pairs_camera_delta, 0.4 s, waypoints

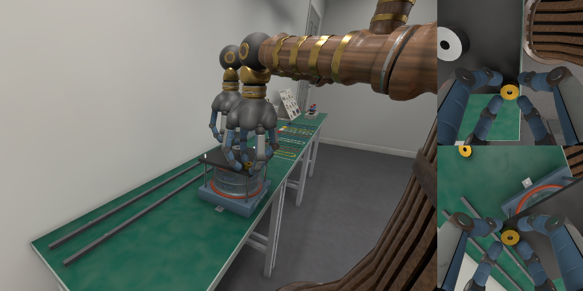R 40 -23 748, -1 94 34, -35 31 -88, 41, tips 0 -30 179, 30 0 179, 0 30 179, -31 0 179. L 85 50 550, -1 94 34, 98 -6 18, 41, tips 0 30 179, 30 0 179, 0 -30 179, -30 0 179. Camera 1205, 1 -94 -34

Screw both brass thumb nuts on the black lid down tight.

R: position x=+0 y=+0 z=+0 rotation rx=+0.3 ry=-37.3 rz=-13.7 grip=-6 thumb thumb_x=+0 thumb_y=+5 thumb_z=+0 index index_x=-5 index_y=+0 index_z=+0 middle middle_x=+0 middle_y=-5 middle_z=+0 ring ring_x=+4 ring_y=+0 ring_z=+0 | L: position x=+1 y=+0 z=+0 rotation rx=+0.3 ry=-34.2 rz=-12.7 grip=-6 thumb thumb_x=+0 thumb_y=-5 thumb_z=+0 index index_x=-5 index_y=+0 index_z=+0 middle middle_x=+0 middle_y=+5 middle_z=+0 ring ring_x=+4 ring_y=+0 ring_z=+0
